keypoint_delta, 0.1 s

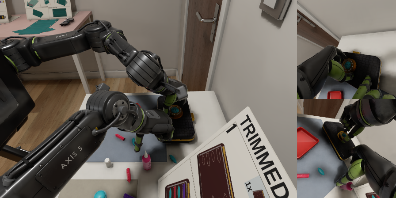R -3 426 317, 2 100 1, 85 -2 53, 73, tips 15 -12 123, 16 108 123, 6 43 75, -10 40 66, -21 39 60. L 64 417 422, 0 100 0, -74 0 -68, 32, tips 15 -14 124, 15 -79 125, 6 -44 65, -10 -41 58, -22 -40 53. Base. Camera 475, -4 66 75, 100 5 0

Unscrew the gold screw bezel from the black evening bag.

R502506502499498500491502495t500500500i501501499m500500500r500500500l500500500 L500500501483500520516500479t500501500i500500500m500500500r500500500l500500500 B500500500
